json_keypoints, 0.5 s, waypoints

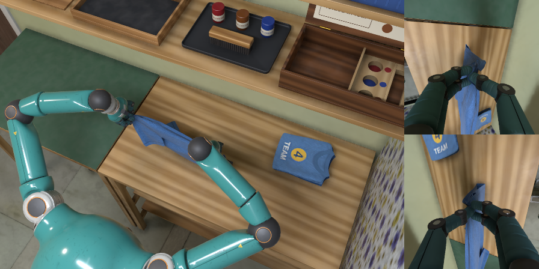R 520 -188 236, 41 0 -91, -91 -1 -41, 0, tips 0 -4 141, 12 7 144, -12 5 144. L 529 184 237, 39 0 -92, 92 0 39, 0, tips 0 4 141, 12 -7 144, -12 -6 144. Base. Camera -51 -535 1506, 42 30 -86, 48 -88 -7
{"right": {"points": [471.6, -188.0, 345.6, 529.6, -187.8, 240.1, 511.4, -187.9, 232.0], "thumb": [0.0, -3.7, 141.1], "index": [11.5, 6.5, 144.0], "middle": [-11.5, 5.3, 143.7]}, "left": {"points": [481.3, 183.8, 347.4, 537.7, 183.9, 241.0, 519.4, 183.9, 233.1], "thumb": [0.0, 3.6, 141.5], "index": [11.5, -6.7, 144.2], "middle": [-11.5, -5.8, 144.2]}, "base": [0.0, 0.0, 0.000]}

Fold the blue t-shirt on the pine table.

{"right": {"points": [456.2, -187.2, 388.0, 524.5, -187.5, 288.8, 507.1, -187.6, 278.9], "thumb": [0.0, 22.8, 121.4], "index": [11.5, -18.1, 129.8], "middle": [-11.5, -17.6, 130.4]}, "left": {"points": [466.4, 182.7, 389.5, 533.5, 183.3, 289.6, 515.9, 183.3, 279.8], "thumb": [0.0, -24.2, 120.8], "index": [11.5, 17.9, 129.4], "middle": [-11.5, 19.2, 129.2]}, "base": [-0.1, 0.3, 0.000]}
